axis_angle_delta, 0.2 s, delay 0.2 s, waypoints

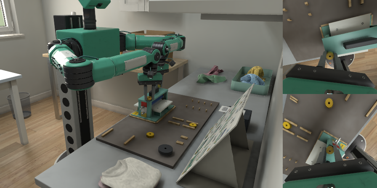R 506 -100 136, 0 0 -100, -76 -65 0, 25. L 459 92 136, 0 0 -100, -39 -92 0, 24. Base. Camera 998 -1008 546, -48 80 -36, 86 51 1

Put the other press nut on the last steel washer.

right position: -0.1 -0.1 -0.1; rotation: -0.02 0.00 -1.00 28.5; gripper: 0.0
left position: 0.1 -0.1 -0.1; rotation: -0.02 0.00 -1.00 29.5; gripper: 0.0
base: 0.0 -0.1 -0.1
